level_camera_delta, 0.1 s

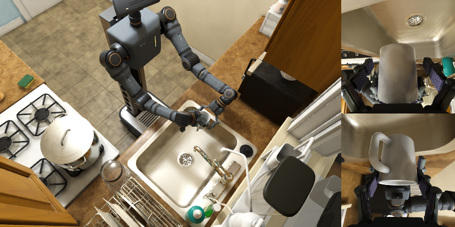R 195 1135 567, 57 72 39, -57 0 82, 77. L 197 1182 567, -65 62 -45, 57 1 -82, 106. Camera 2156, 1 89 46, 100 -1 0

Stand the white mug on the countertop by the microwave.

R505496504500500500490 L499499500500500500500
